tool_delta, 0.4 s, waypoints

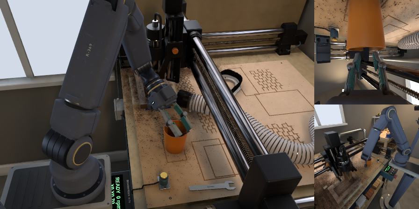R 78 573 553, 54 53 -66, 77 0 63, 33. Camera 681, 0 65 76, 100 -1 0

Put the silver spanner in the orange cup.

R466492479494520482503
